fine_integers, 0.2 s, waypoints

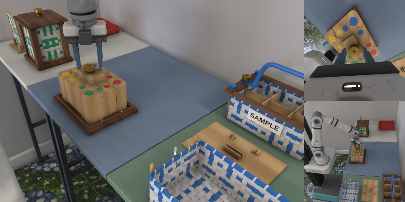R 454 135 152, 0 0 -100, 89 -45 0, 50. Base. Camera 164 -538 517, 50 65 -57, 80 -60 2
45358,13499,15237,26772,16435,-42,5006,0,0,0

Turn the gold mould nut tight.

45117,13416,18513,26695,16388,552,5145,-2,0,0
